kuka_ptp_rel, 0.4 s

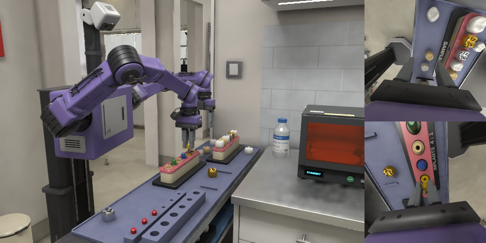R joints 129 3 62 95 -27 -80 16, 416 59 104, -1 -1 -100, -98 18 0, 17. L joints 131 70 61 119 -37 -113 -18, 428 291 138, 0 0 -100, 98 -18 0, 55. Torso joints 748. Base. Camera 716 -1052 445, -28 94 -21, 96 28 -1

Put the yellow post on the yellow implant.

R: PTP_REL {A1 -0.22, A2 -0.55, A3 -0.21, A4 -0.37, A5 -0.10, A6 0.30, A7 -0.07}
R: GRIP(0.0)
L: PTP_REL {A1 -0.04, A2 0.23, A3 -0.02, A4 -0.03, A5 -0.07, A6 -0.03, A7 -0.20}
